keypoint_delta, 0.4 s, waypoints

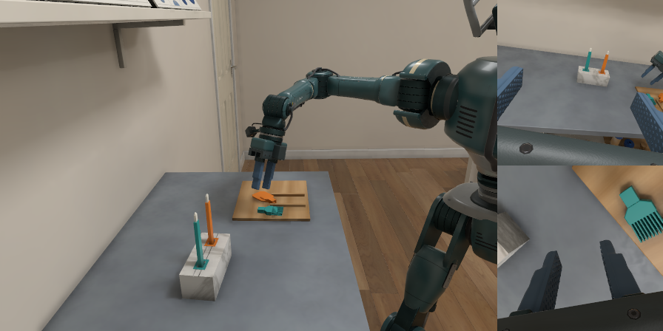R 14 415 906, -24 93 -26, 56 35 75, 40. L 438 171 481, -98 14 17, 18 6 98, 110. Base. Camera 534, -2 37 93, 100 5 0

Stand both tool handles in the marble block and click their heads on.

R469518604577511482599486470 L500500500 B500500500
